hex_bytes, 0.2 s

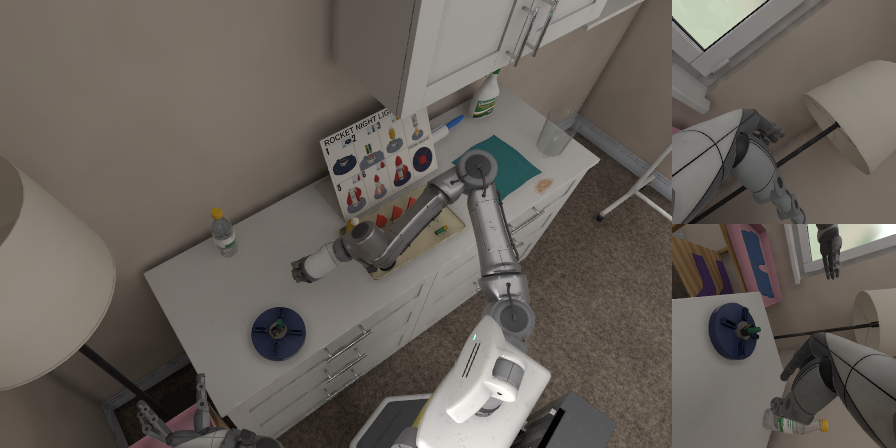R -71 1164 625, -49 77 42, -71 -8 -70, 16, tips 15 28 134, 16 73 135, 7 47 80, -11 44 71. L -318 1014 253, -49 -5 87, 87 3 49, 104, tips 9 10 133, 25 -112 135, 7 -113 135, -11 -113 131. Base. Camera 1333, 2 83 56, 100 -2 0

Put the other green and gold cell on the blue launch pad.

7025637968AA9E99A4D89800800800800800800800800800800800800800800800800800800000800800800800800800800800800800800800800800800
